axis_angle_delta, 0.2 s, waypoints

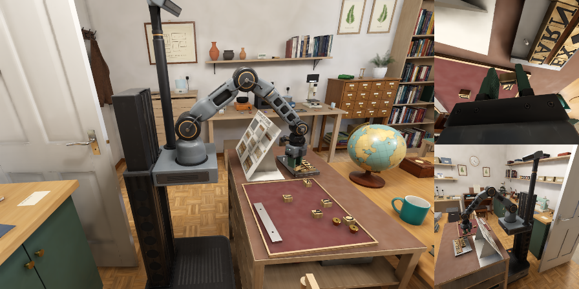R 566 -3 82, 1 -1 -100, 88 48 0, 33. Base. Camera 153 -907 574, 3 93 -38, 100 -5 -3

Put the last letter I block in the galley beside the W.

position: 1.3 6.0 0.0; rotation: 0.07 -0.01 -1.00 7.0; gripper: 2.7
base: 0.0 0.0 0.0
